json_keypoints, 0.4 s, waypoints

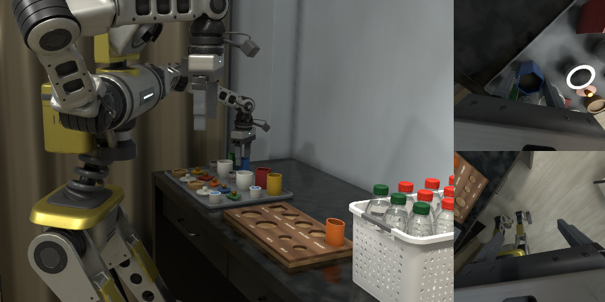R 304 -265 391, 0 0 -100, 0 -100 0, 110. L 271 681 62, 0 0 -100, -36 -93 0, 55. Base. Camera 485 -1259 576, -14 96 -24, 99 14 2
{"right": {"points": [303.6, -265.0, 511.4, 303.7, -199.9, 391.5, 303.6, -329.9, 391.4]}, "left": {"points": [271.4, 680.6, 181.6, 257.6, 645.8, 61.5, 284.9, 716.1, 61.7]}, "base": [0.0, 0.0, 0.000]}

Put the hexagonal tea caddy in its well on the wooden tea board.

{"left": {"points": [272.1, 679.8, 178.7, 258.5, 645.0, 58.6, 285.8, 715.2, 58.8]}, "base": [-0.1, 0.0, 0.000]}
